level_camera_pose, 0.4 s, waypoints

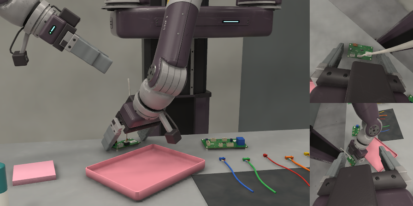R -106 71 684, 79 58 17, 21 0 -98, 94. L -71 266 779, -42 74 52, 77 -1 64, 94. Camera 285, 0 22 97, 100 0 0
R473518421579558517521500402094 L482566445458574552577499564094

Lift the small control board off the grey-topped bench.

L482567445458574552577499564052
